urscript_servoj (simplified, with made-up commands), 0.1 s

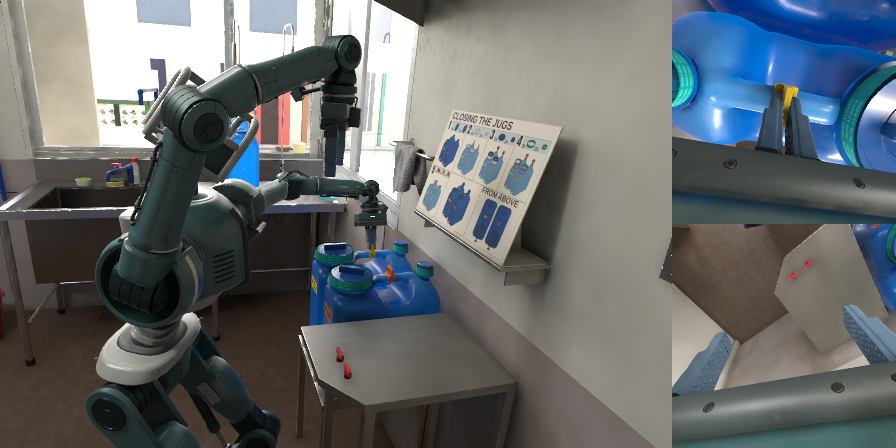R joints 162 2 -127 61 -16 109 -133, 352 -23 1316, 0 0 -100, 0 100 0, 110. L joints 98 80 -104 57 -66 86 -91, 419 602 909, 13 -31 -94, -92 -40 0, 5. Torso joints 342. Base. Camera 467 -880 1482, -12 94 -32, 99 14 6
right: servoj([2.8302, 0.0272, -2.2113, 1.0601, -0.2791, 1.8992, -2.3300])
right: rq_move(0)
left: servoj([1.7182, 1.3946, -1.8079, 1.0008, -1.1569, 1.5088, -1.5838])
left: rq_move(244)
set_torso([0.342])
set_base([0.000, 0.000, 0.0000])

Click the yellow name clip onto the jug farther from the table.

right: servoj([2.8304, 0.0284, -2.2115, 1.0631, -0.2793, 1.8970, -2.3297])
left: servoj([1.7162, 1.3923, -1.8081, 0.9975, -1.1577, 1.5087, -1.5854])
left: rq_move(255)
